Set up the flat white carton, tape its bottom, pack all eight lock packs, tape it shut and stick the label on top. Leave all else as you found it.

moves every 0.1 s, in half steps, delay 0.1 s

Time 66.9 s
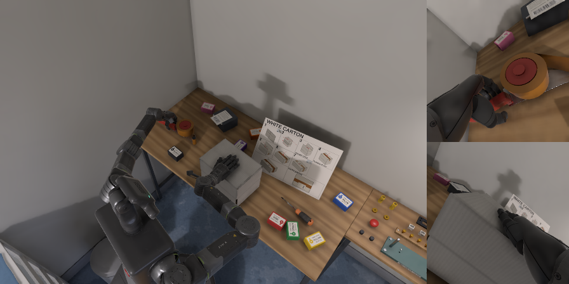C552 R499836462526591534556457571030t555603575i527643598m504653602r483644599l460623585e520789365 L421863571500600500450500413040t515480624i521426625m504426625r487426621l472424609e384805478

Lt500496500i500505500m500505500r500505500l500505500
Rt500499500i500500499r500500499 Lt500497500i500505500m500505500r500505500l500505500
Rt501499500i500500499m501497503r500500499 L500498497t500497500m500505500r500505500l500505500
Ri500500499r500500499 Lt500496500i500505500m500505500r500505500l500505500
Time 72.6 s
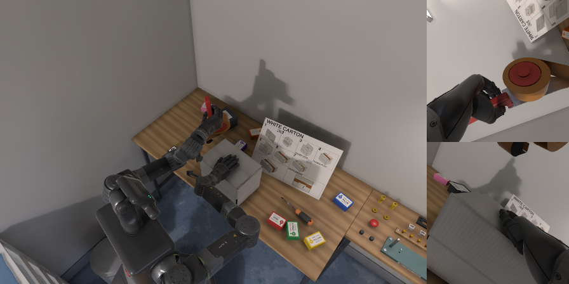C552 R499836462526591534556457571028t551605574i527643597m504653603r482644598l460622585e520789365 L489743479489508599401510488017t515470624i522439625m505438624r488438622l472438609e442801460

Rm501502495 L586506390509566494500e483490520
Rm501498500 L586510390508564496500e484486523
Rm499498502r500496504l500500501 L587512392504562498500e492488514
Rm499499503r501495505 L588512394501560498500e500496503
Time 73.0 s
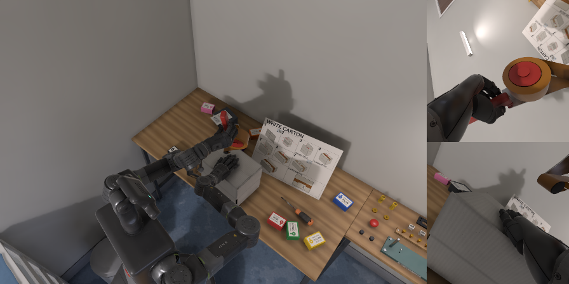C552 R499837462525591533556458572030t550605574i527644595m506655598r482646596l460622585e520789365 L507744457531501595406513531017t515470624i522439625m505438624r488438622l472438609e441801460

Rr501496503 L590510395500560500500e506490499
Ri500498503m499499503r500498502 L591510393500558500500e508476506
L566508422500542500500e502470514
Rm499498503r500497503 L534504460
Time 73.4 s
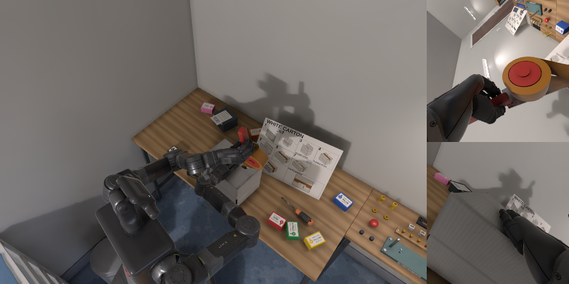C552 R499837462525591533556458572030t550605574i527644595m505655600r482645596l460623585e520789365 L525746436565499576424512564017t515470624i522439625m505438624r488438622l472438609e442799460

Ri500498503 L507500493
Rm499497504 L500498503498502499500
Rm499497504r501497504
hold
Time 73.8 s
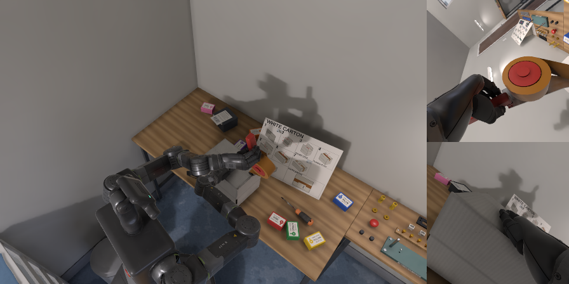C552 R499836462525591533555458572030t550605574i526644596m505655601r482645597l460623585e520789365 L530747431572499570431513571017t515470624i522439625m505438624r488438622l472438609e442797461

hold
Rm499497503 Le494478515
Ri501498502 Lt501470488i498517494r500505498l502502500e487464525
L500508503500500500500
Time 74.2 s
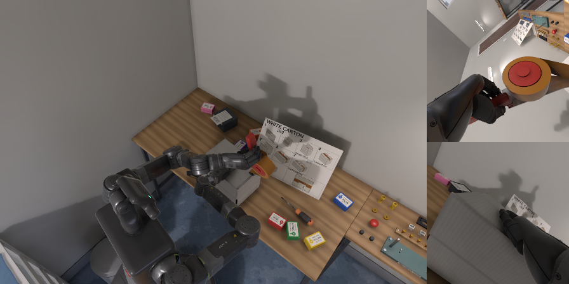C552 R499836462526591533555458572029t550605574i526644596m505654601r482645597l460623586e520789365 L530747431572500570431513571017t515470624i522439625m505438624r488438622l472438609e442796462

L509548511
Ri501498503 L516592519
L517610517
Ri501498502 L511604513
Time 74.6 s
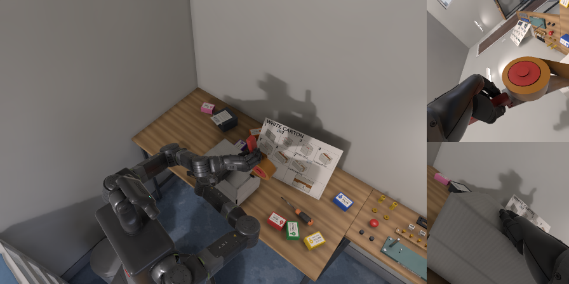C552 R499836462526591533555458572029t550605574i527644597m504654601r482645597l460623586e520789365 L532758434572500570431512571017t515469624i521439625m505438624r487438622l473438610e435802465

Ri500495505m499497504 L505592503
Ri500494506 L500580500
Ri500498501 L500548497
Ri500499500m499498502 L498518499
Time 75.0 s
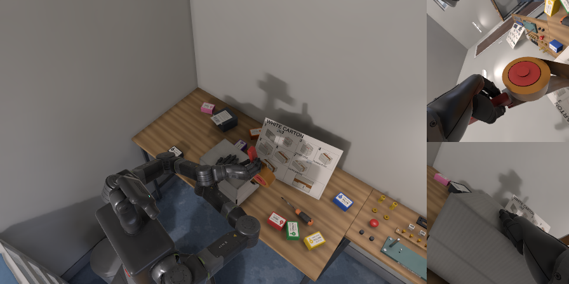C552 R499836463526591534555458572029t550605575i527643598m504653602r482644598l460623586e520789365 L533774435572500570431512571017t515469624i521439625m505438624r487438622l473438610e430811463

Ri500499500 Ll500502499
Rt499501500i500499500r500499502
Ri500499499
Ri500499499m499497502r500499501
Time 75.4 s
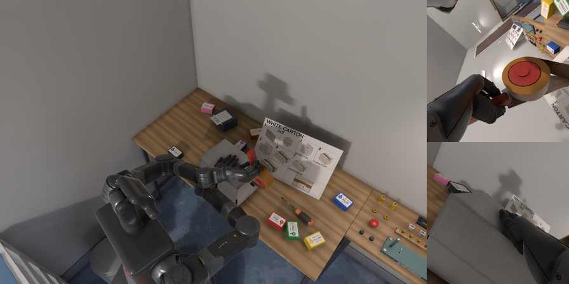C552 R499836462526591534555458572028t550605575i527643598m504654602r482645598l460623586e520789365 L533777435572500570431512571017t515470624i521439625m505438624r487438622l472438609e428813462

Ri500499499
Rt501499500i500499498
Ri501500497m499496504
Rt503499500i500499498
